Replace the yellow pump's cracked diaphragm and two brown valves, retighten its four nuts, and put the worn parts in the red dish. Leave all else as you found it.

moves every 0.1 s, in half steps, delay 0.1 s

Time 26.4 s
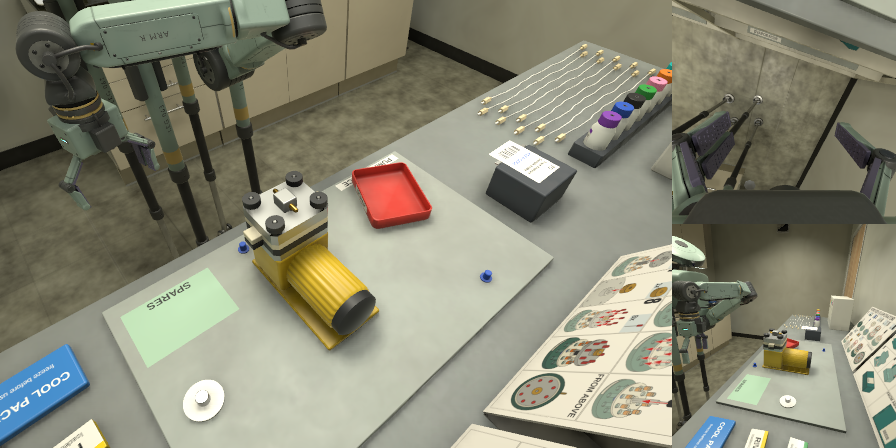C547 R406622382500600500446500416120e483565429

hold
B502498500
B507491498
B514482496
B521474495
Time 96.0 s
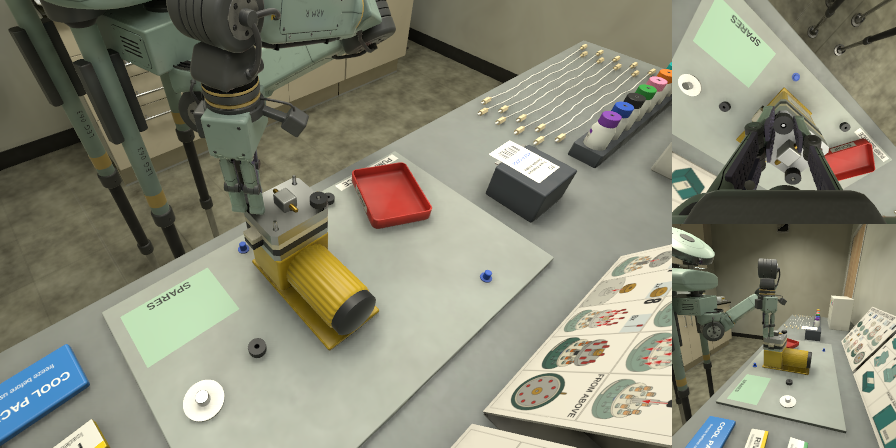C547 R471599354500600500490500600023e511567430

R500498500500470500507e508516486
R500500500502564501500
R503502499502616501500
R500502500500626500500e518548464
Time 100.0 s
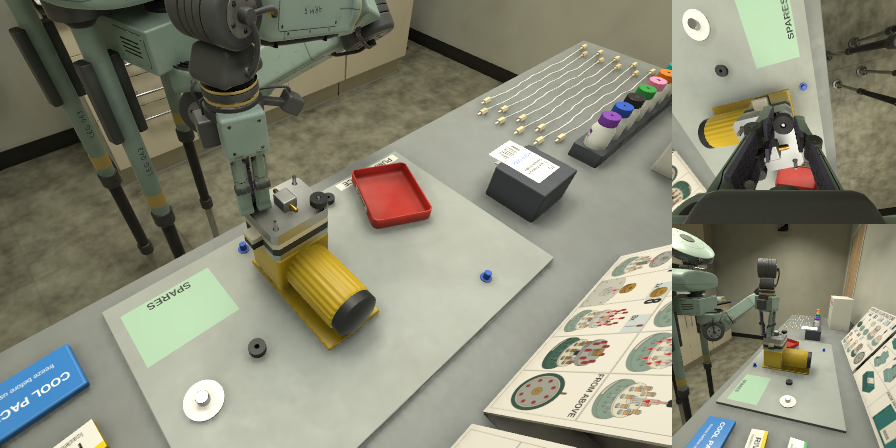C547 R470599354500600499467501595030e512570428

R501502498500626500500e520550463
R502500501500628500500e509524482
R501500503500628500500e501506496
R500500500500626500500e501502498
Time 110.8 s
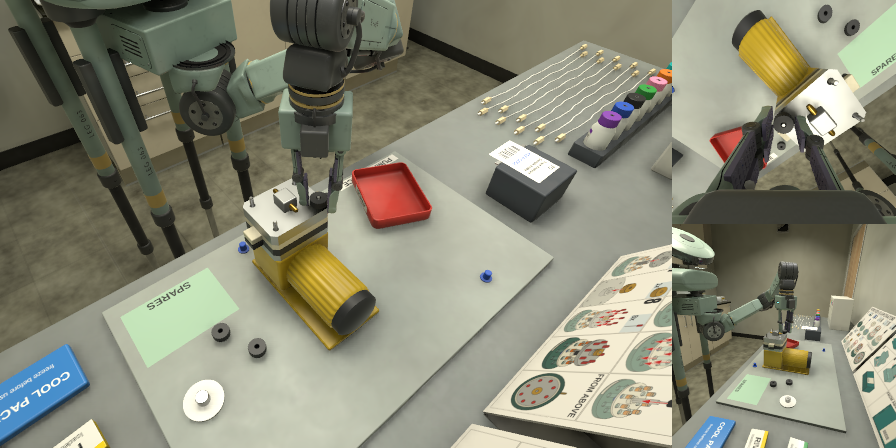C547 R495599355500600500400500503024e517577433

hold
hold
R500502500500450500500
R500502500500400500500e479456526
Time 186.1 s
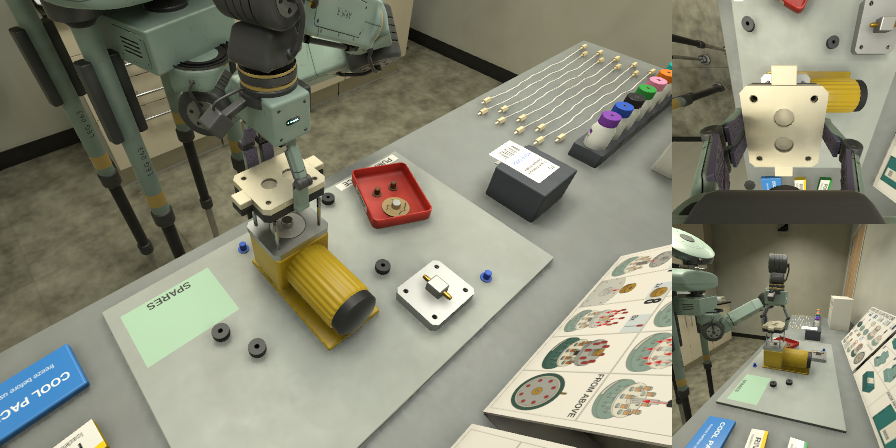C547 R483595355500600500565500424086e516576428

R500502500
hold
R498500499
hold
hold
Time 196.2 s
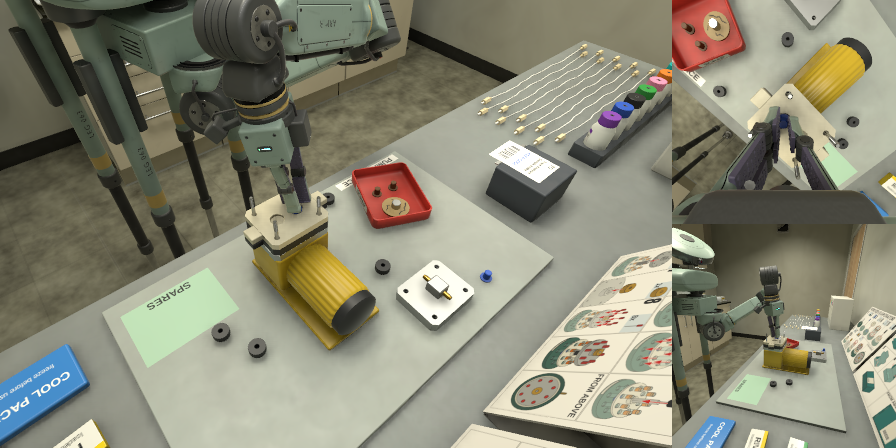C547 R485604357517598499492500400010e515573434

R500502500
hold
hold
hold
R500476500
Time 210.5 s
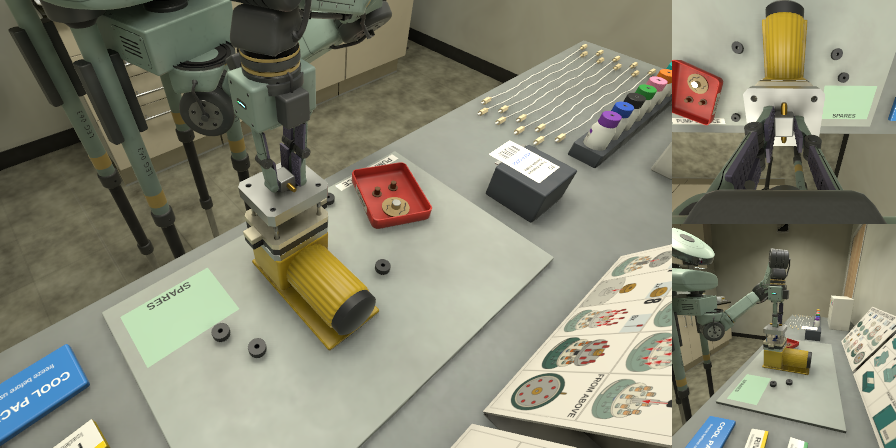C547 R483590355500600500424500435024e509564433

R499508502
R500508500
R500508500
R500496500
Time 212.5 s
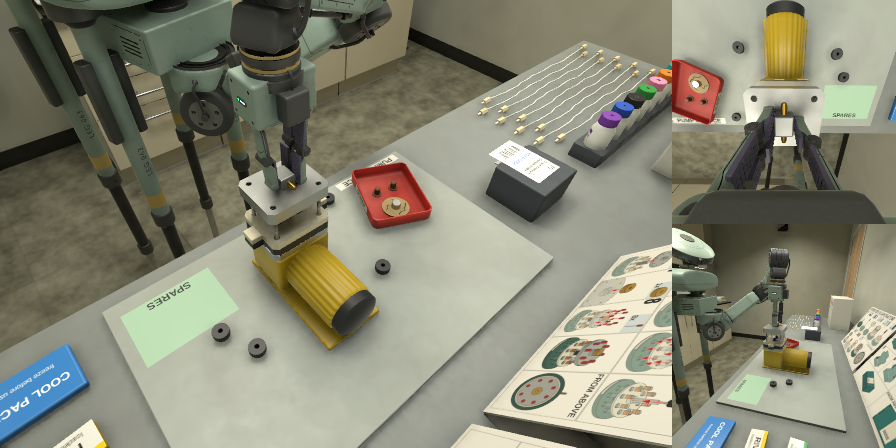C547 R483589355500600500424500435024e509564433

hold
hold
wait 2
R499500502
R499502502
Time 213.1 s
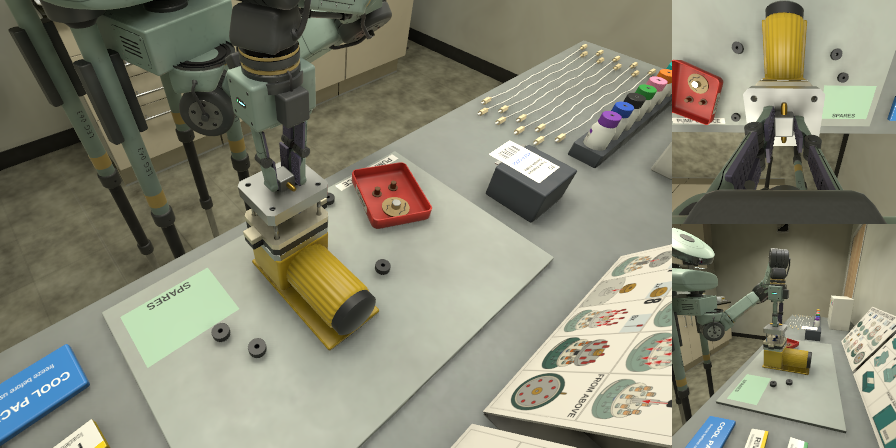C547 R483589354500600500424500435024e509564433

R499506502
R500508500
R500508500
R500508500
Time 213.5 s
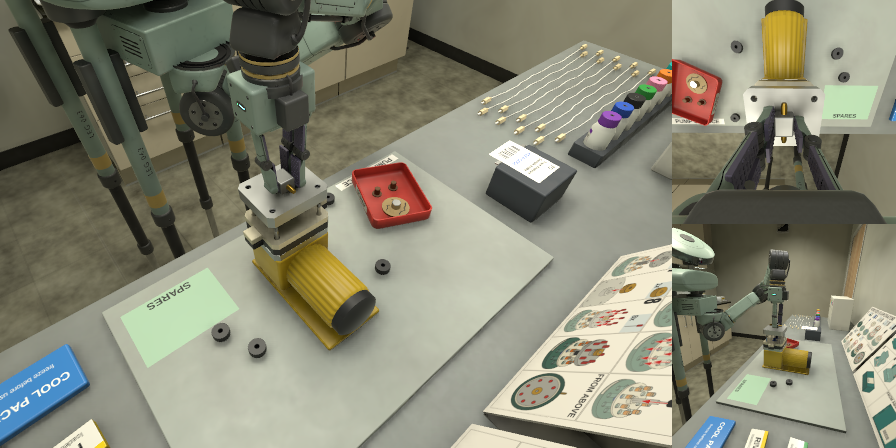C547 R482591355500600500424500435024e510564433

R500498500
hold
hold
hold
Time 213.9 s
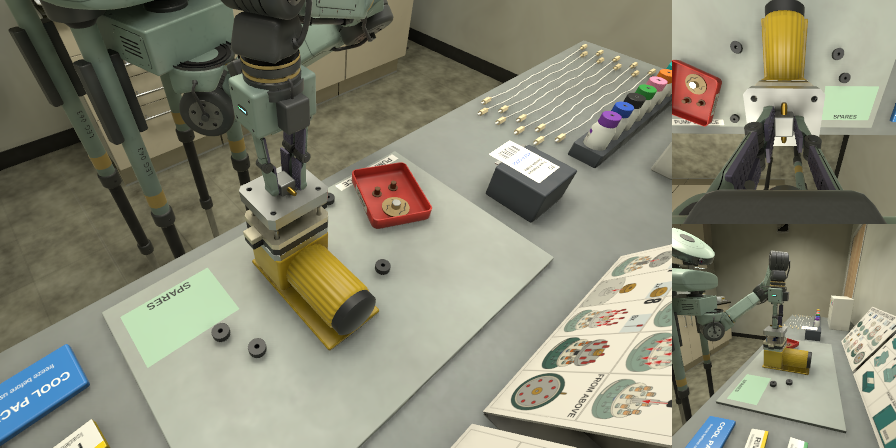C547 R483591355500600500424500435024e510565433

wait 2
R499490502
R499484502
R500484500
R500490500
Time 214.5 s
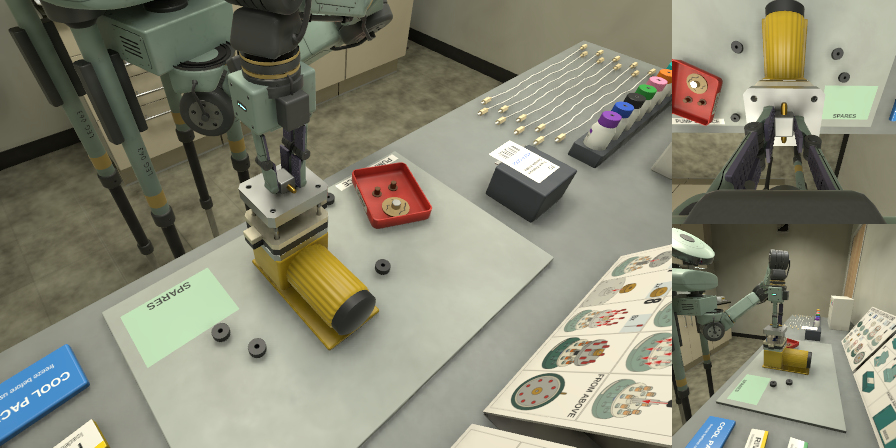C547 R483590355500600500424500435024e509564433

hold
hold
R500500500
R501502498502500501500
R501506498
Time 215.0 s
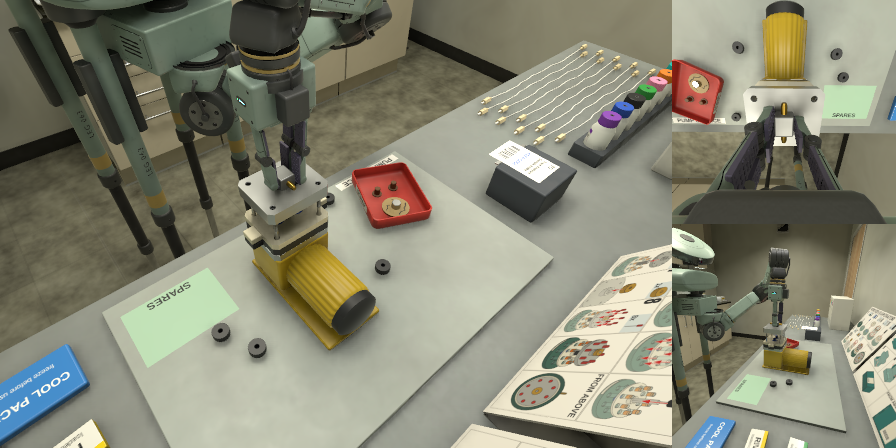C547 R483589355500600500424500435024e509564433

R498506499
R499508502
R499508502
R500506500
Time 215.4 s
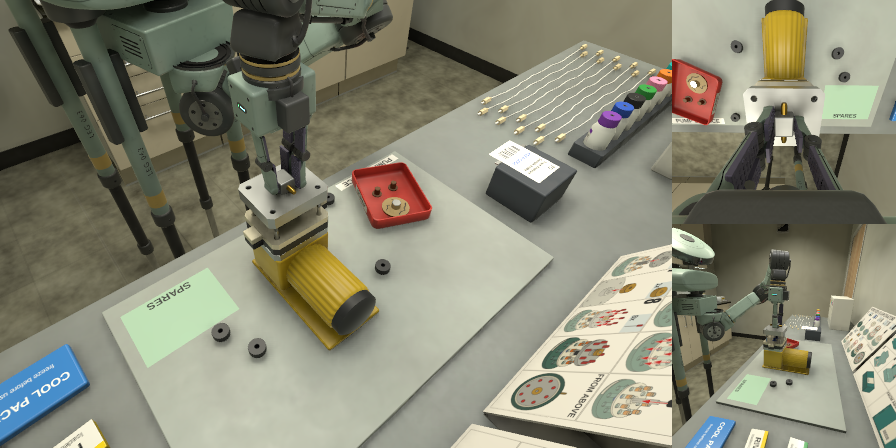C547 R483591355500600501424500435024e510565433

R500502500501500503500
hold
hold
hold
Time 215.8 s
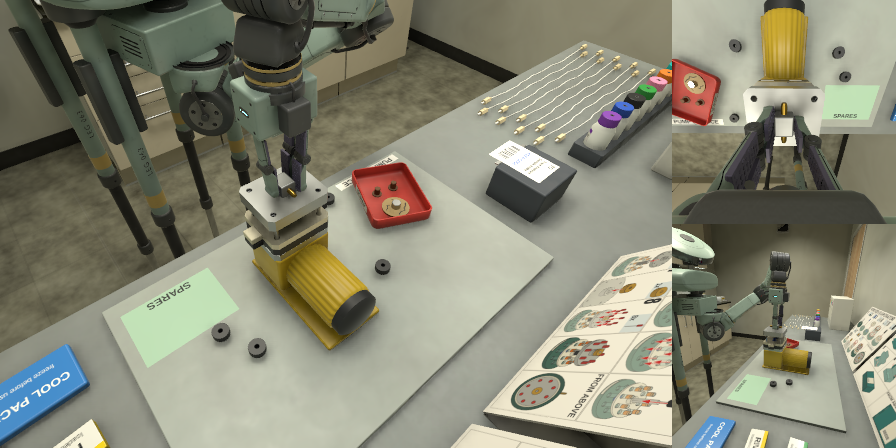C547 R483592354499600501424500435024e510565433

R500514500
R500528500
R500534500
R500524500
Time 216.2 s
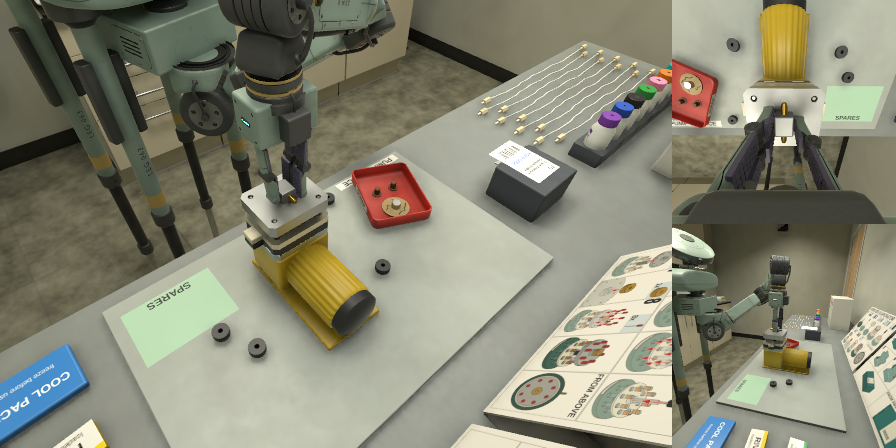C547 R483597354499600501424500435024e512567433

R499514502
R499508502500500500511
hold
hold
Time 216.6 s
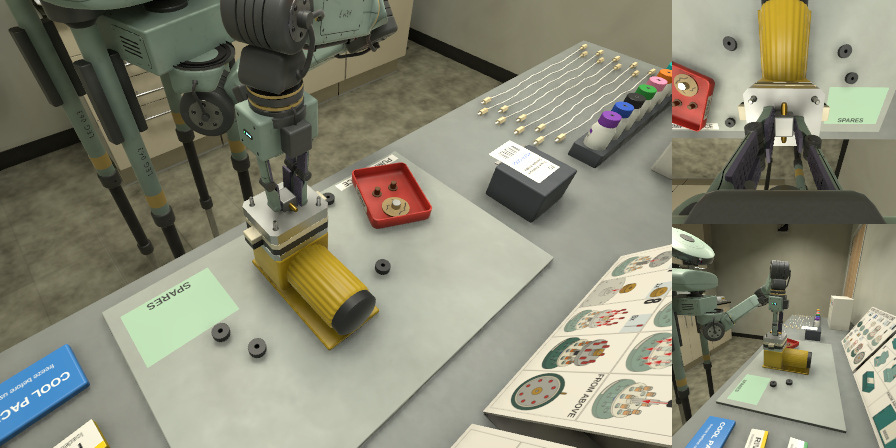C547 R483600355499600501424500435027e513569434

hold
hold
hold
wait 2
R500478500
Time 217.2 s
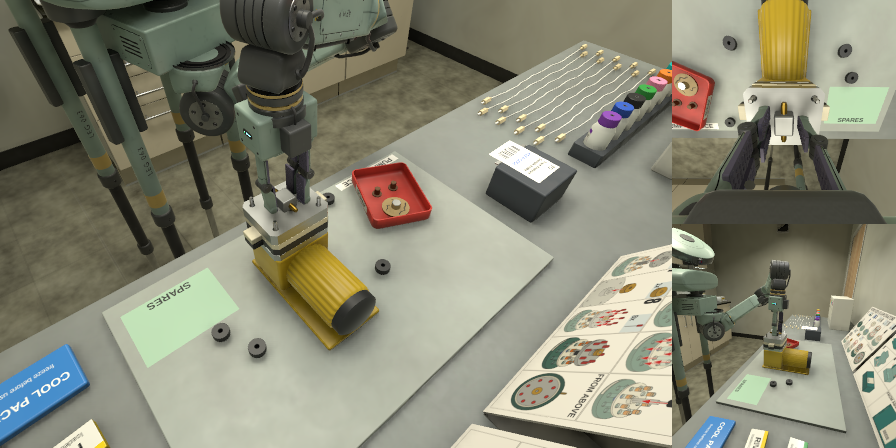C547 R483599355499600501424500435035e512569434

R501454503
R505442515e485474507
R511446532
R524466560
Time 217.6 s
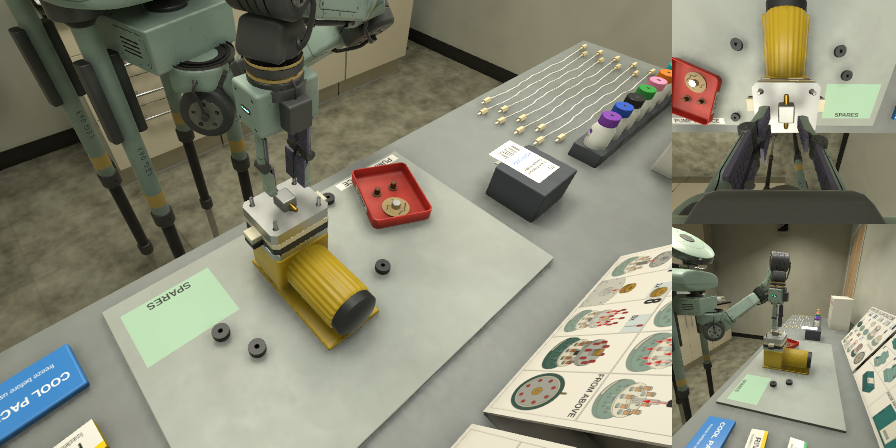C547 R484589358499600501424500435035e510565436

R534490585500496500500
R541514601501476498500
R542532605501450498505e495516622
R536552597503432499500e483514626
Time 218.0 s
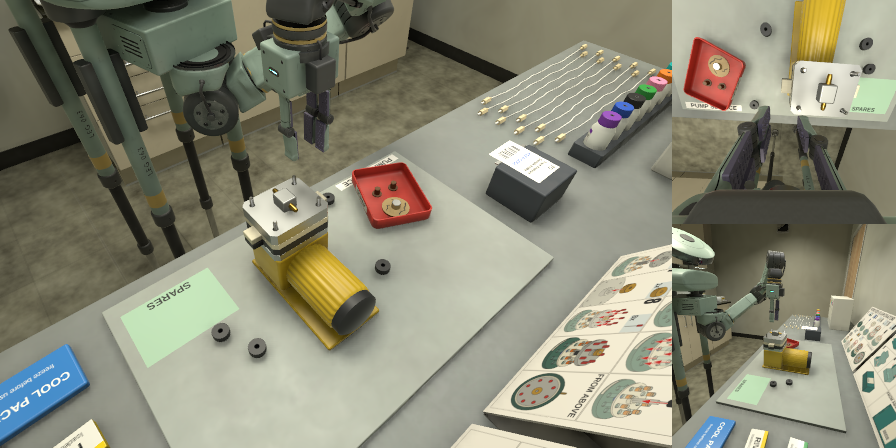C547 R491591377500600500436500423035e511568455

R532570585502426501500e477516617
R528590568501422498500
R521604551501422498500
R513612533501422498500e488530560
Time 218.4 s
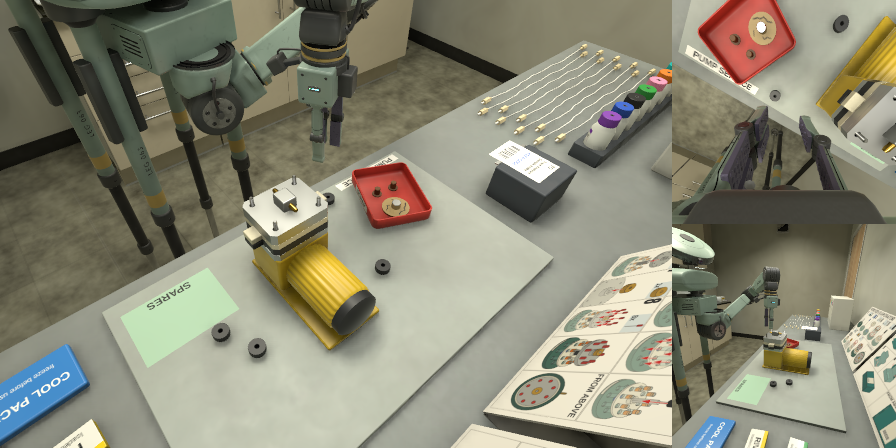C547 R497608391500600500484500401040e507572477

R507610520500426500500e500538539
R503594510500444500500
R500572504500464500500
R499542502
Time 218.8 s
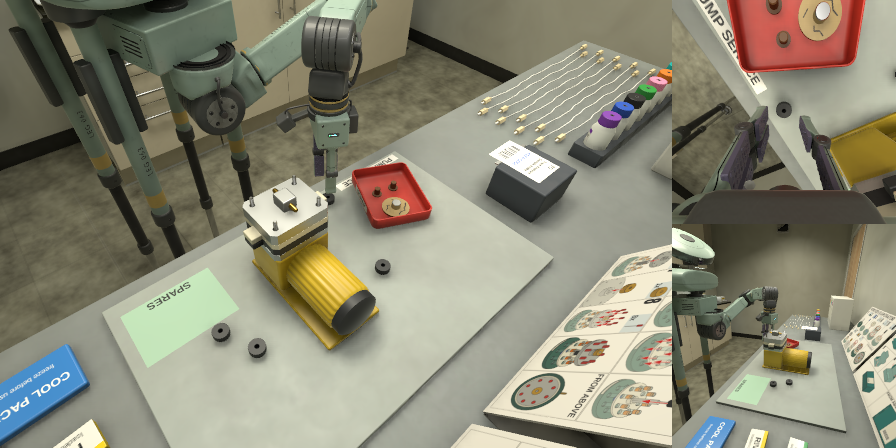C547 R498628394500600501525501403040e507577483

R502518501498494499500
hold
R500500500500500500500
hold
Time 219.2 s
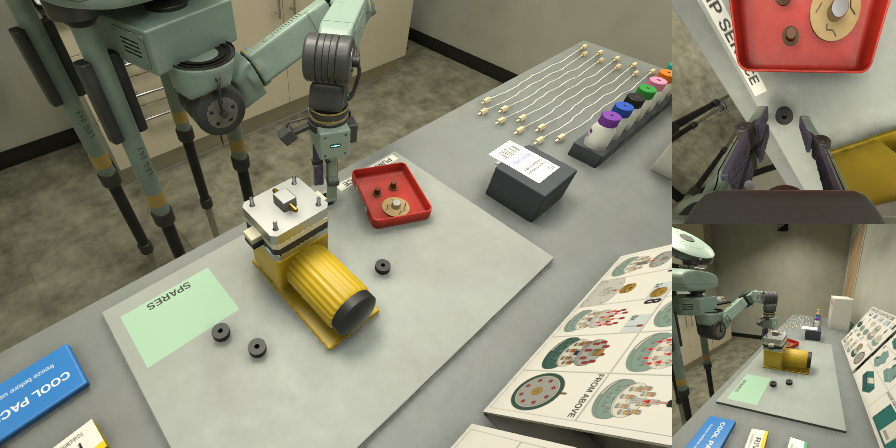C547 R498630394500600500528500404040e507578483

hold
hold
R500514500
R501528498
R498532499
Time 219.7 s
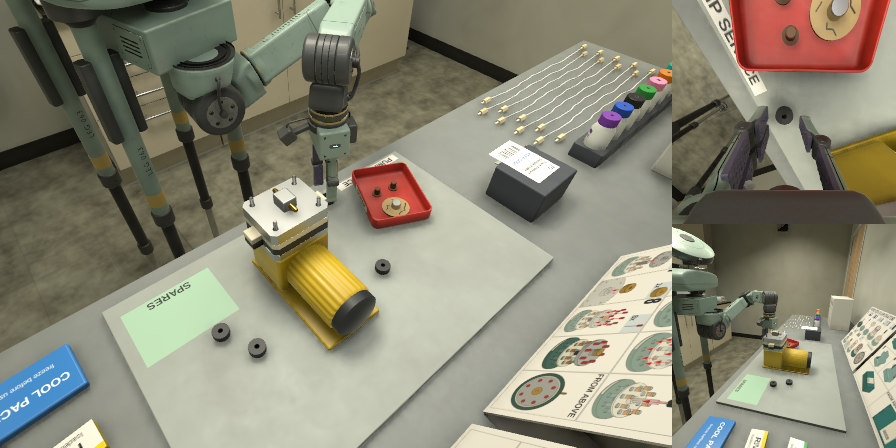C547 R498632394500600500527500404040e507579483

R498524499500500500479
R500514500
hold
R500502500
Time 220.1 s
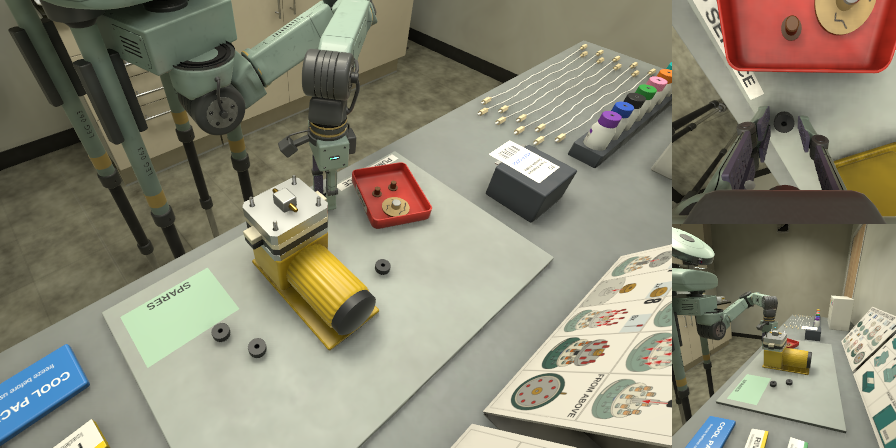C547 R498636394500600500527500404029e508580483

hold
hold
R500470500500492500500e498494499
R498438499500480500492e503496493
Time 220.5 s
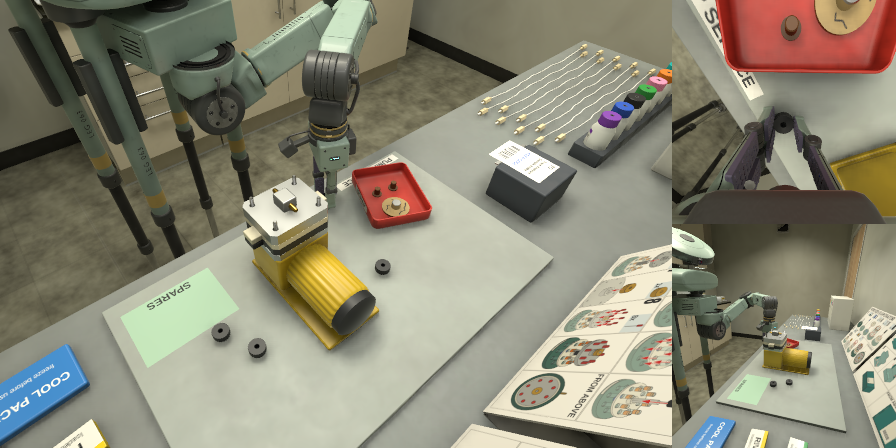C547 R498636394500600500528500404024e508580483

R498404495500460500500e492470488
R495388490500446500500e487454478
R491378479500438500500e485444467
R486380469500436500500e496450449
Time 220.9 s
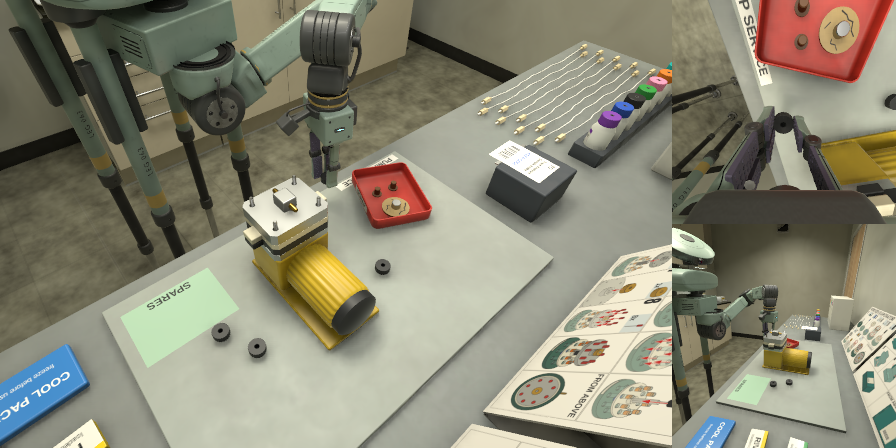C547 R497616392500600500555500416023e506573479

R478390451500434500500e506456427
R470400433500434500500e509456407
R460432414500436500500e512466394
R455458404500438500500e516478384
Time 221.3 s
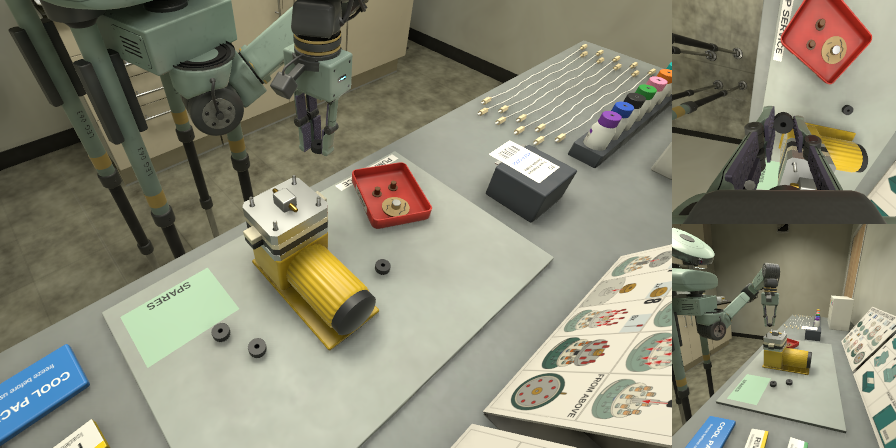C547 R492594382500600500586500449023e507564462

R463494418500448500500e517496404
R472514443500462500500e516510434
R487518472498480499500e515518465
R495510490e515520482
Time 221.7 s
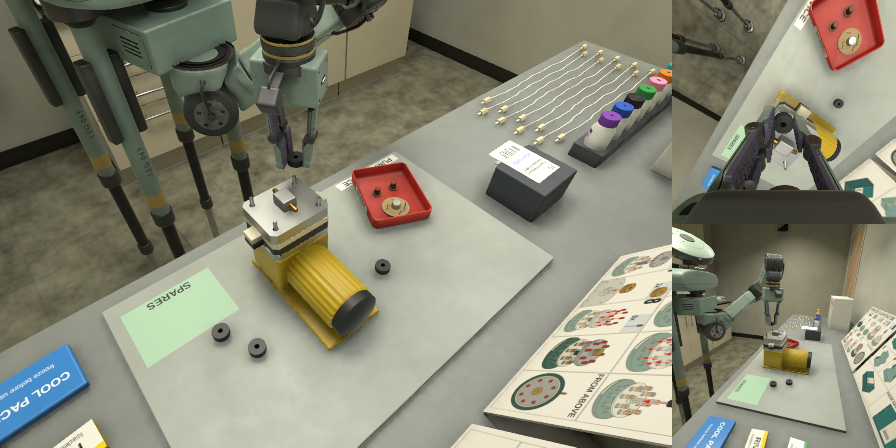C547 R485593367500600501598500480023e510565447

Re509514493
R500502500
hold
hold
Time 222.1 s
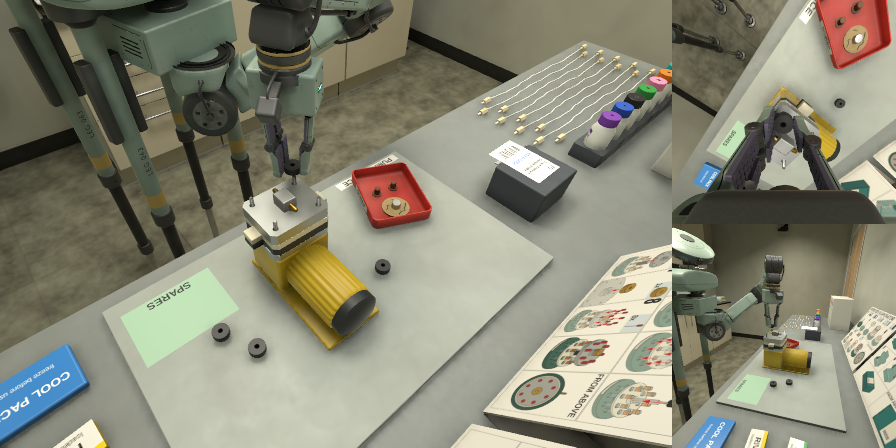C547 R485594366500600500598500481023e511566446

hold
R500504500
R500506500
R502508501
R502508501
R500510500
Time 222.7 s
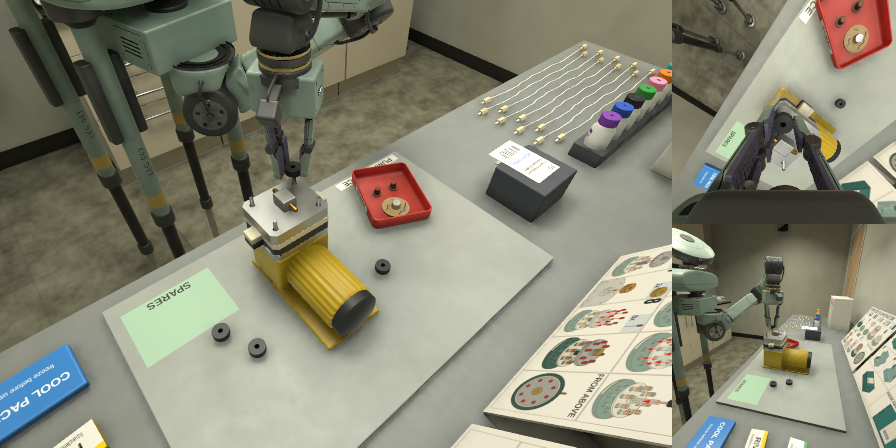C547 R485595366500600500598500480023e512567446

R500510500
R500512500
R500510500
R500508500
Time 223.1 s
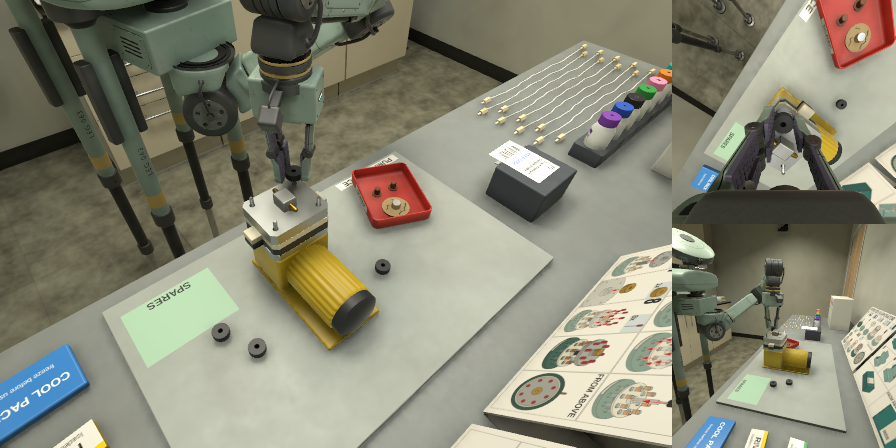C547 R485597366500600500598500480023e512568446

R500508500
hold
hold
R499500502
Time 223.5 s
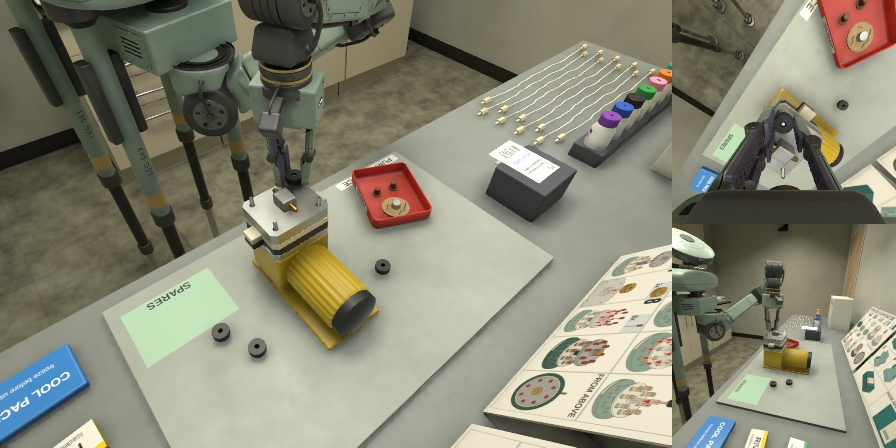C547 R485599366500600500598500480023e512568447

hold
R499500502500508500500
R499500502500548500500
R499500502502596501500
R499500502502622501500e525546467
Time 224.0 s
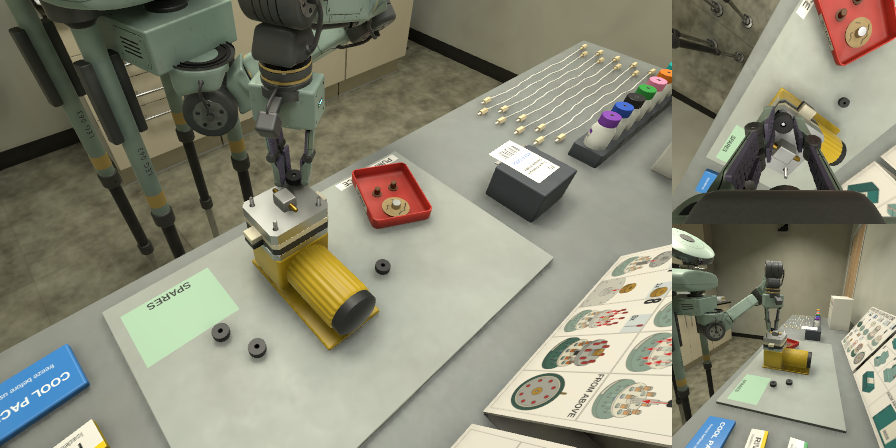C547 R485599366500600500592500461023e515573443

R499502502502628501500e512522485
R499502502501630503500e503506497
R499502502502628501500e501502498
R499502502502628501500e501502498
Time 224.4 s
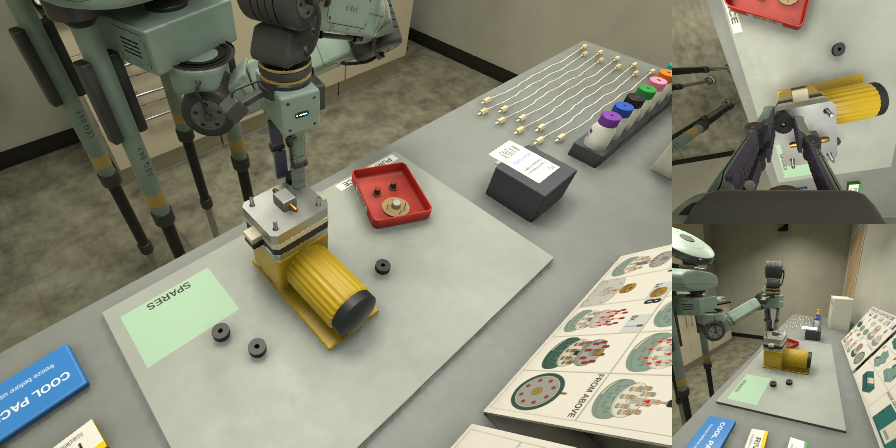C547 R485599366500600500527500404023e517576441

R499502502500626500500e501502498
R499502502500630500500e500500500
R499502502502626501500e499496502
R499502502502628501500e499496504
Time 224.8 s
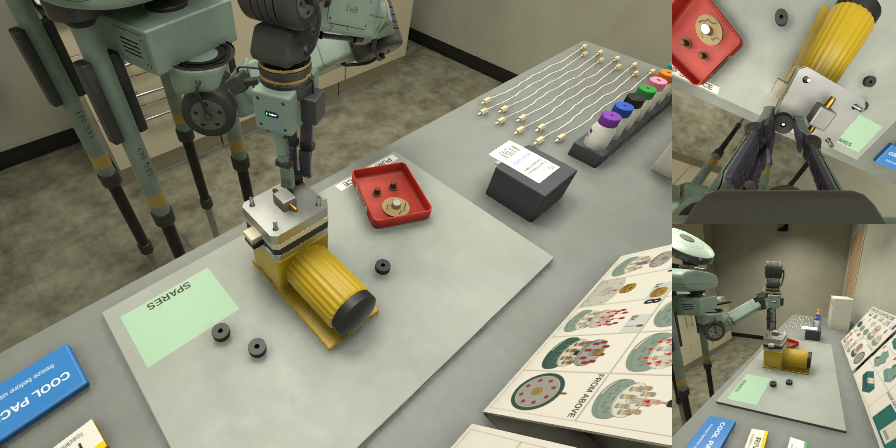C547 R485599366500600500442500419023e517576441

R499502502500628500500e503506497
R499502502500628500500e506516489
R499502502502610501510e508520484
R500502500502530501506
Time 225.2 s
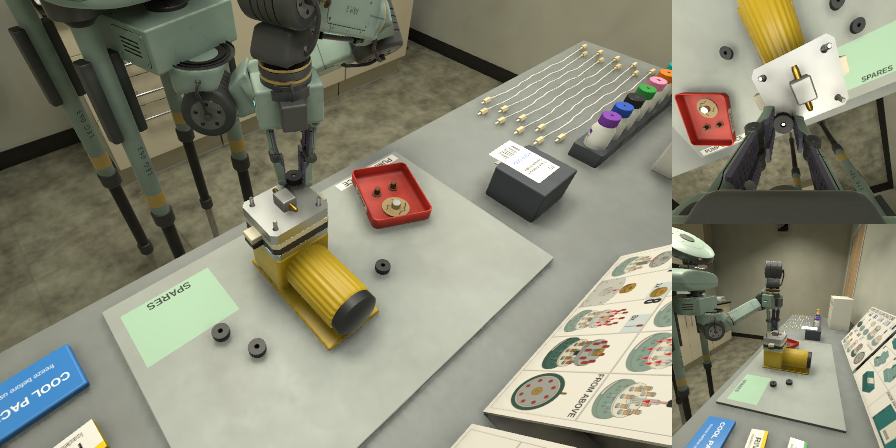C547 R485599367500600500400500493024e518579440

R501502498500438500500e481460529
R500500500500384500500
R500498500500374500500
R500498500500372500500e476460525
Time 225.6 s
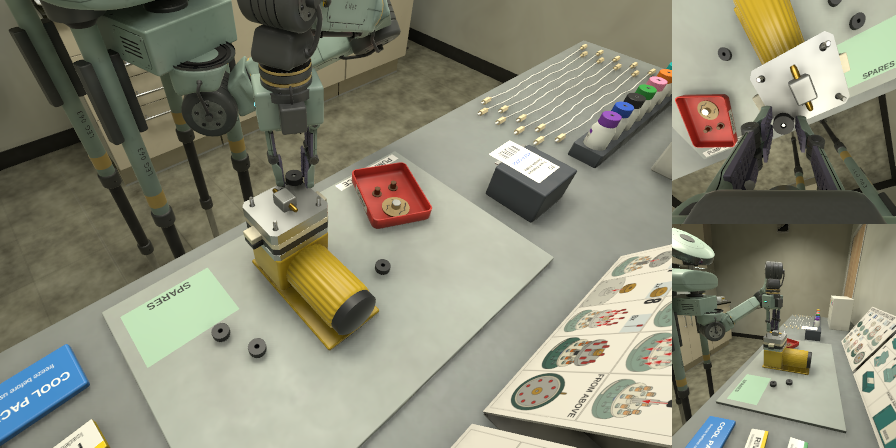C547 R485599367500600501411500454029e513569446

R500500500501374498500e492486510
R500500500501374498500e501500503
R501500498500374500500e500500500
R501500498498372499500e501502503
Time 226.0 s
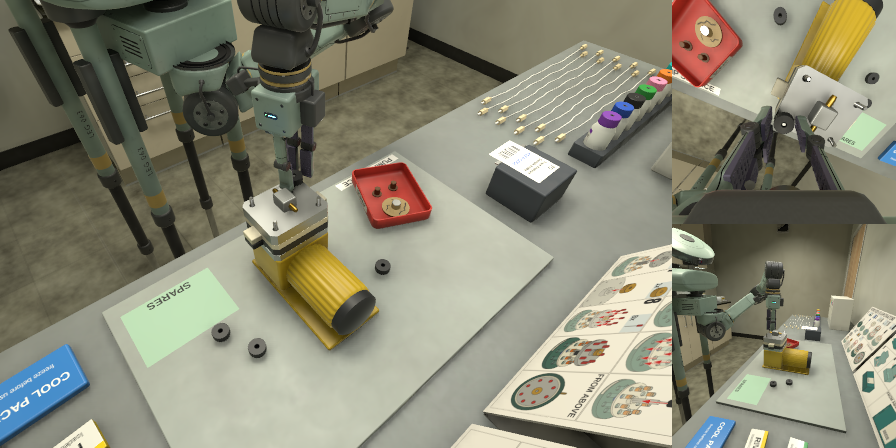C547 R485599366500600501481501402029e511567447

R502500501500374500500e501502503
R502500501500374500500e505506498
R502500501500372500500e503506497
R500500500501374498500e501502498
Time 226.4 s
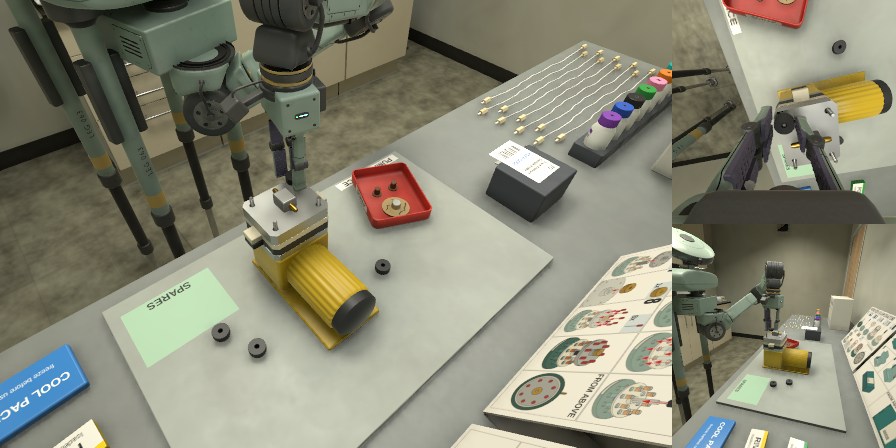C547 R485599366500600500564500423029e512567447

R499500502501388498489e497498501
R500500500500470500500
R500500500500564500500
R501500498499616502500
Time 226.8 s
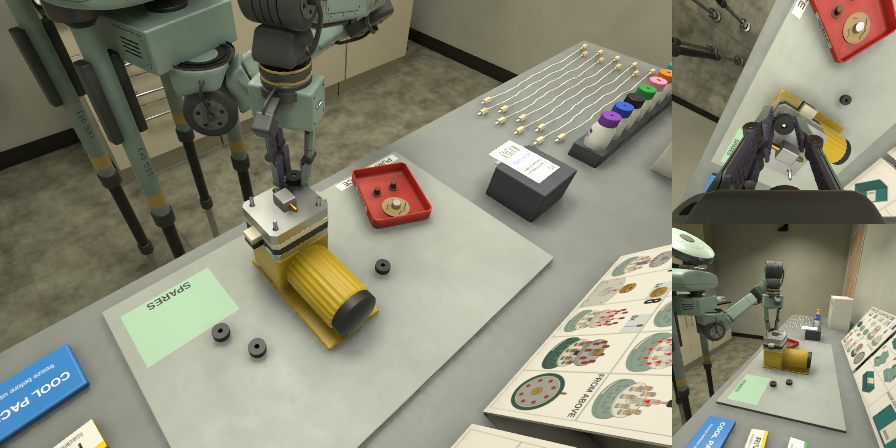C547 R485599367500600500592500460024e514571445

R498500499500628500491e522542470
R498500499500628500500e506512489
R498500499500628500500e499496502
R498500499501626503500e499496502
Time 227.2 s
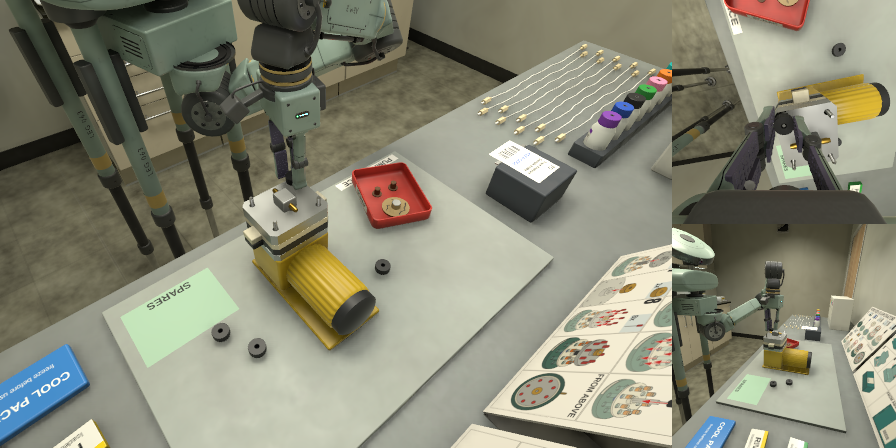C547 R485599366501600500526500404023e517576442

R498500499501626503500e497496501
R497500501500626500500e497498501
R497500501500626500500e500500500
R497500501502630501500e501500498
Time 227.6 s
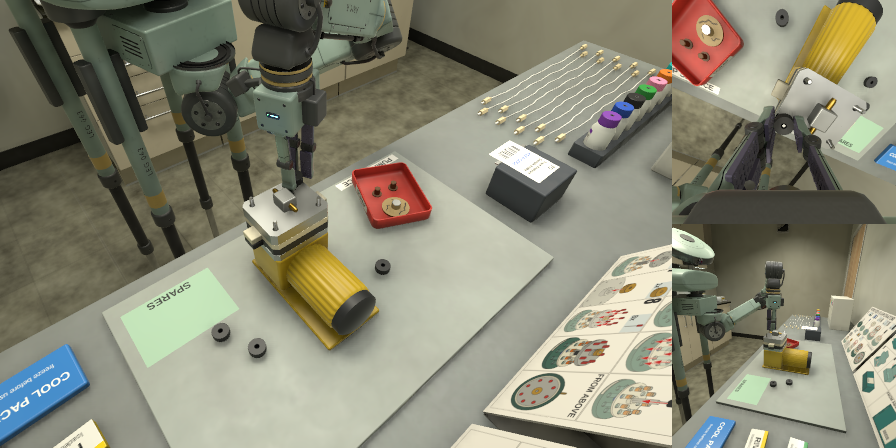C547 R485599366501600500442500419023e517576442

R497500503502628501500e501502496
R497500503502628501500e511524483
R497500503502612501510e511526481
R497500503502528501507e496492505
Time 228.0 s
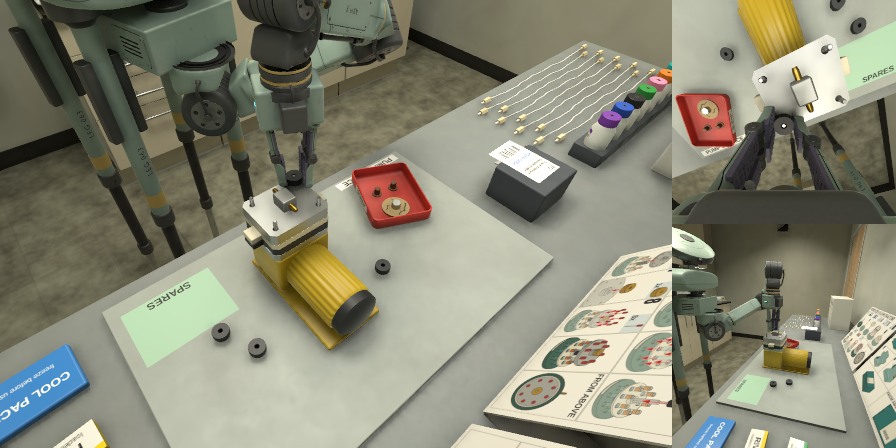C547 R485599366500600500400500494023e518579439

R499500502502436501500
R500500500500384500500e466434545
R501500498500372500500
R500500500500372500500e476460525
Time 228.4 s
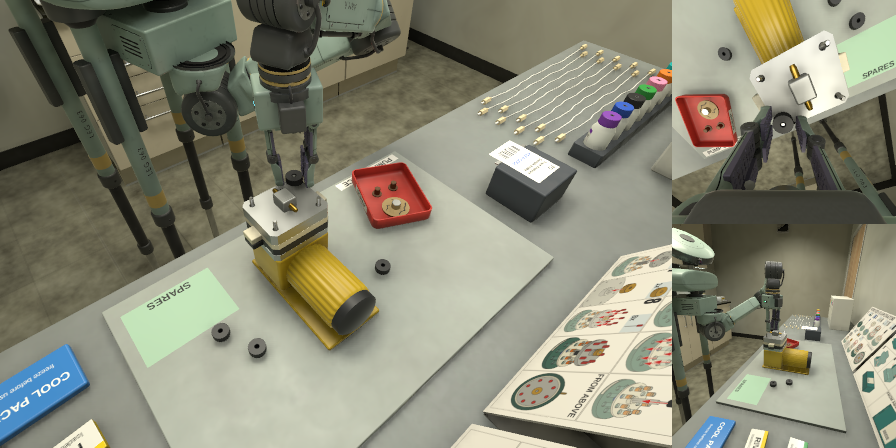C547 R485599366500600500411500454030e513568446

R500498500500372500500e493488508
R503500499500376500500e500502500
R503500499500374500500e500500500
R500500500500374500500e502502501
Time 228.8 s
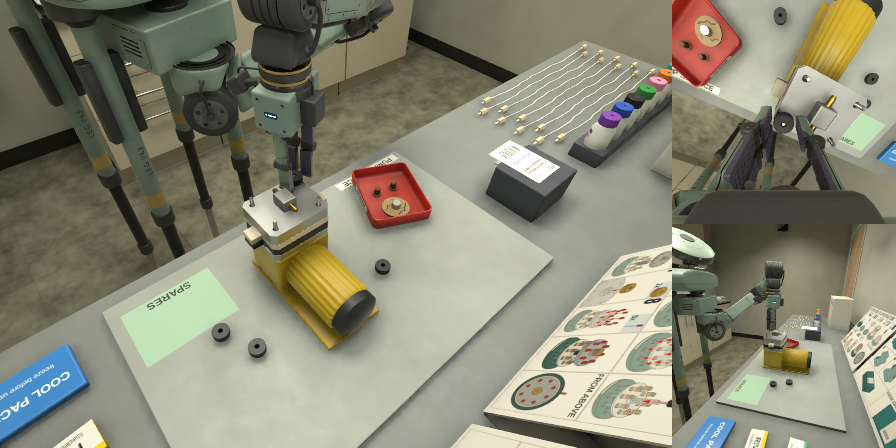C547 R485599366500600501481500402030e511567447

R500500500501374498500e499498502
R500500500501372498500e503506497
R500500500501374498500e505508498
R502500501498374499500e502504501
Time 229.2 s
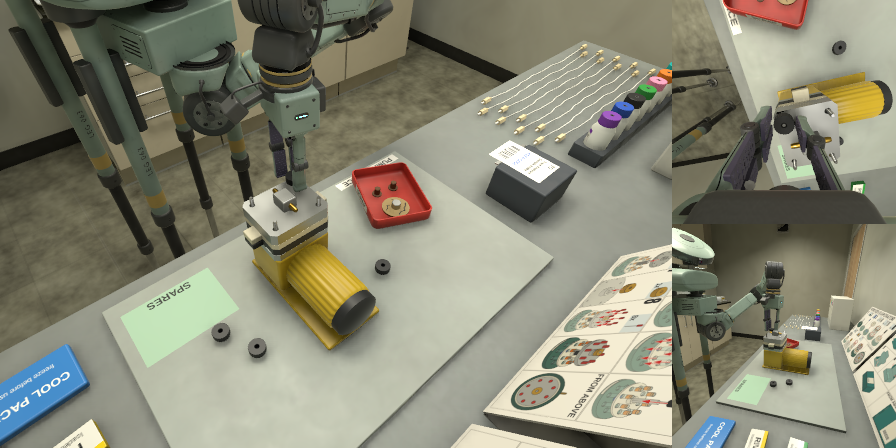C547 R485599366500600500565500424030e512567447

R502500501500390500488e499498504
R499500502500470500500
R498500499500562500500
R498502499500618500500
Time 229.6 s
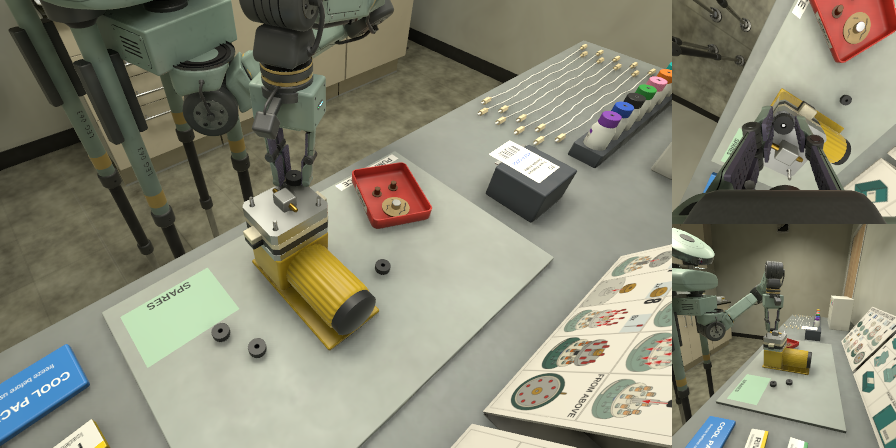C547 R485599367500600500592500460024e514571445

R498502499499630502500e524544471
R498502499499628502500e508516490
R498502499500628500490e500500500
R496502500502632501500e498496499
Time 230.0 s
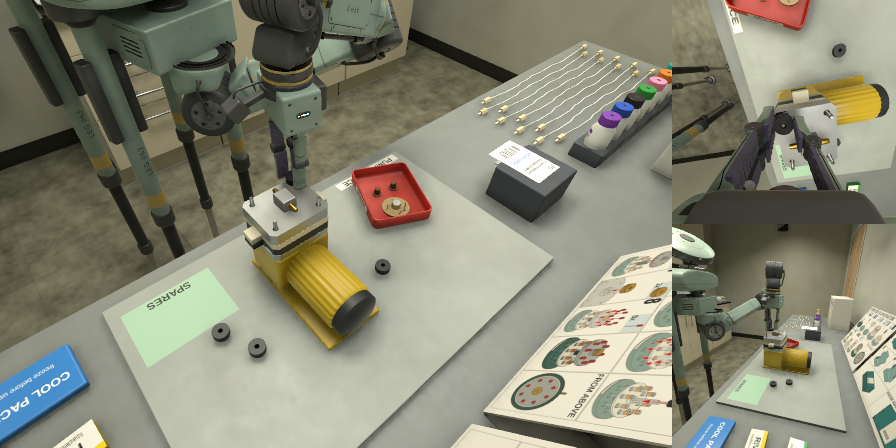C547 R485599366500600500528500404024e517576442

R496502500502630501500e497496501
R497502501501630503500e499500502
R497502503502630501500e500502500
R497502503502628501500e503502499
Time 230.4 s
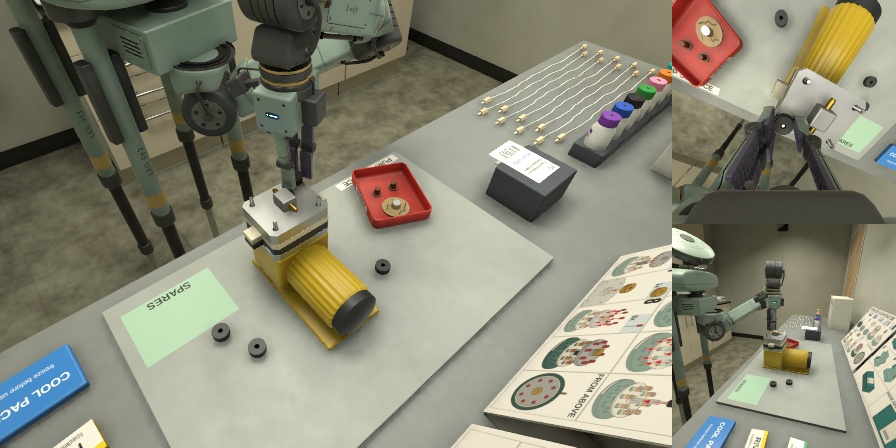C547 R485599366500600500442500418023e517576442

R497502503502628501500e503504497
R497500503502630501500e511524483
R499500504502622501500e512530479
R499500504502580501500
